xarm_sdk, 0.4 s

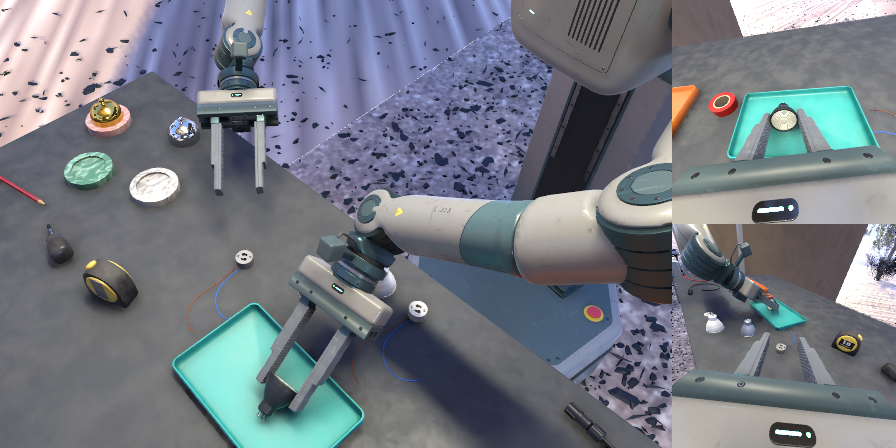R 661 -132 97, 48 82 -31, 87 -50 0, 52. L 766 169 34, 79 21 -57, 26 -97 0, 48. Camera 896 484 763, -36 -53 -76, -83 56 0
right.set_servo_cartesian([660.7, -132.1, 97.5, 179.6, -72.1, 60.3])
right.set_gripper_position(346)
left.set_servo_cartesian([765.7, 168.5, 34.0, -179.9, -55.1, 15.0])
left.set_gripper_position(322)

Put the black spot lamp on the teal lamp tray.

right.set_servo_cartesian([660.7, -132.1, 97.5, 179.3, -72.1, 60.6])
left.set_servo_cartesian([766.0, 168.3, 26.1, -180.0, -55.1, 15.0])
left.set_gripper_position(255)
